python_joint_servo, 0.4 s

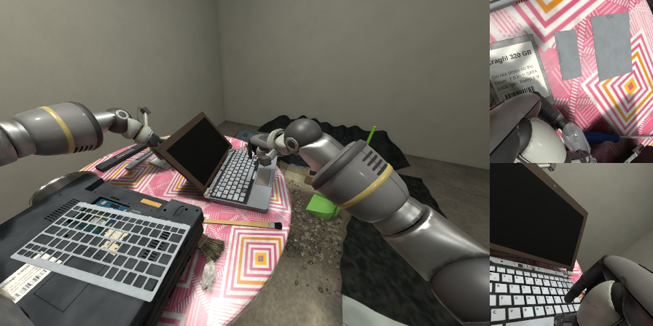R joints 117 8 -62 86 52 -56 11, 795 175 85, 15 25 -96, 52 81 29, 7, tips 13 25 105, 13 53 106, 6 37 62, -8 34 55, -18 33 50. L joints -46 101 87 76 131 -57 92, 776 437 64, 46 -86 -21, -10 -28 95, 7, tips 14 -25 104, 13 -50 105, 5 -38 52, -9 -36 47, -18 -35 43. Torso joints 6. Camera 412 35 387, 72 32 -61, 40 -91 0
right.servo_j([2.039, 0.133, -1.087, 1.498, 0.904, -0.981, 0.184])
right.gripper.move(0.007)
right.move_thumb(0.013, 0.025, 0.105)
right.move_index(0.013, 0.053, 0.106)
right.move_middle(0.006, 0.037, 0.062)
right.move_ring(-0.008, 0.034, 0.055)
right.move_little(-0.018, 0.033, 0.050)
left.servo_j([-0.807, 1.771, 1.521, 1.335, 2.282, -0.991, 1.611])
left.gripper.move(0.007)
left.move_thumb(0.014, -0.025, 0.104)
left.move_index(0.013, -0.050, 0.105)
left.move_middle(0.005, -0.038, 0.052)
left.move_ring(-0.009, -0.036, 0.047)
left.move_little(-0.018, -0.035, 0.043)
torso.move(0.006)

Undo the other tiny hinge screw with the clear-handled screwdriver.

right.move_thumb(0.013, 0.026, 0.104)
left.servo_j([-0.808, 1.767, 1.518, 1.349, 2.280, -0.982, 1.616])
left.gripper.move(0.000)
left.move_thumb(0.016, -0.049, 0.094)
left.move_index(0.018, -0.027, 0.093)
left.move_ring(-0.009, -0.035, 0.047)
left.move_little(-0.018, -0.034, 0.044)
